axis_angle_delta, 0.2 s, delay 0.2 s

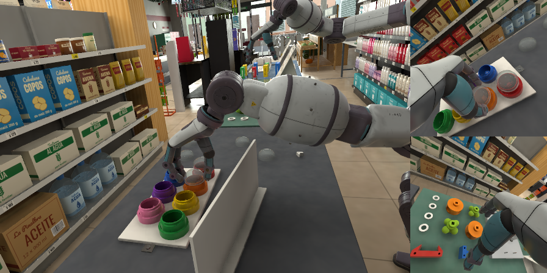R 763 58 272, 0 0 -100, 100 0 0, 119, tips 21 -14 152, 30 130 154, 6 130 155. L 609 850 61, 0 0 -100, -94 -34 0, 51, tips 22 -21 153, 30 -93 155, 6 -92 155. Base. Camera 179 1320 402, 58 -73 -35, -80 -58 -12

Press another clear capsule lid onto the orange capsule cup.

right position: 0.0 0.0 0.0; thumb: 0.0 0.0 0.0
left position: 0.0 -0.1 -1.2; rotation: -0.71 -0.07 0.70 0.7; gripper: 3.1; thumb: 0.2 -3.2 -0.7; index: -0.1 2.0 -0.4; middle: 0.0 1.0 -0.3
base: 0.0 0.0 0.0
